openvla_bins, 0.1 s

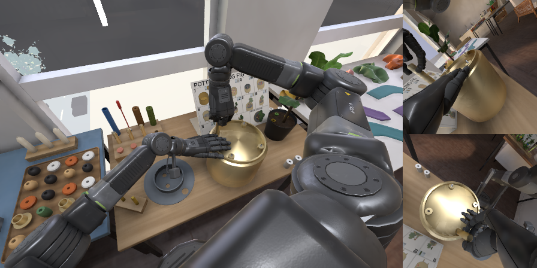R 62 -68 598, -17 29 94, 32 92 -23, 17, tips 15 33 125, 24 66 126, 7 64 126, -10 40 66, -21 39 59. L 18 99 648, 26 54 80, -90 44 0, 29, tips 55 -104 74, 27 -144 97, 4 -154 102, -17 -145 97, -40 -123 85. Base. Head -38 48. Camera 681, 2 -65 -76

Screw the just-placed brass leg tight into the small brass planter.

128 128 128 127 147 150 0 129 136 124 127 123 127 128 123 126 128 128 127 128 128 127 128 128 128 128 128 128 38 127 128 128 128 128 128 128 128 128 128 128 128 128 128 128 128 128 128 128 128
